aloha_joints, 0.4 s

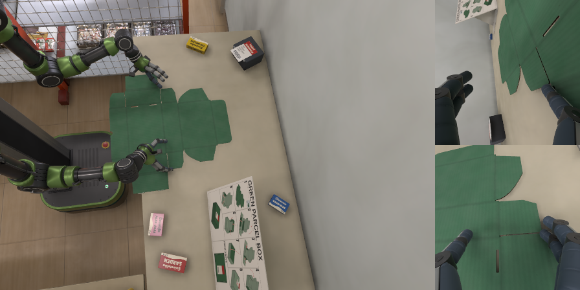R joints 4 -7 108 51 -71 67, 556 -152 829, 65 9 -76, 3 -100 -9, 110, tips 0 -66 145, 12 64 147, -12 60 148. L joints 17 -2 106 28 -88 -59, 566 194 872, 67 -67 -31, -21 23 -95, 111, tips 0 65 145, 12 -63 147, -12 -63 147. Torso joints 596. Base. Camera 623 -535 2103, 12 30 -95, 99 -14 8
[0.294, -0.027, 1.842, 0.483, -1.532, -1.037, 0.88, 0.000, 0.065, 0.145, 0.012, -0.063, 0.147, -0.012, -0.063, 0.147, 0.067, -0.120, 1.885, 0.896, -1.246, 1.170, 0.87, 0.000, -0.066, 0.145, 0.012, 0.064, 0.147, -0.012, 0.060, 0.148, 0.596, 0.000, 0.000, 0.000]

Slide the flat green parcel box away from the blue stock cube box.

[0.326, 0.039, 1.806, 0.541, -1.610, -1.133, 1.00, 0.000, 0.081, 0.140, 0.012, -0.064, 0.147, -0.012, -0.064, 0.147, 0.002, -0.180, 2.027, 0.822, -1.247, 1.278, 0.90, 0.000, -0.065, 0.145, 0.012, 0.064, 0.147, -0.012, 0.067, 0.147, 0.596, 0.000, 0.000, -0.001]
